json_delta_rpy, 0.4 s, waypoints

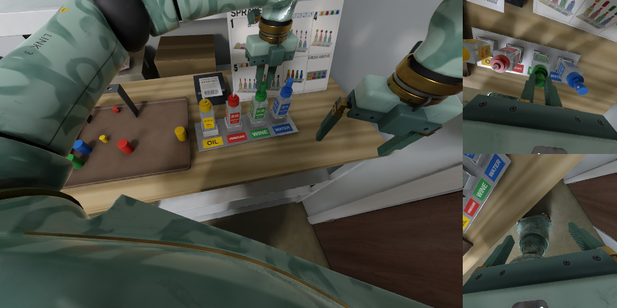R 398 -156 201, -1 0 -100, 0 -100 0, 110. L 566 56 169, -1 -1 -100, 53 -85 0, 19. Base. Head 18 60. Camera 153 20 458, 48 15 -87, 31 -95 0

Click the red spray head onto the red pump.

{"right": {"position": {"x": 0.1, "y": 0.0, "z": -0.1}}, "left": {"position": {"x": 0.1, "y": 0.6, "z": -0.6}, "grip": 0.31}, "base": {"forward": 0.0, "left": 0.1, "turn_left": 0.0}}
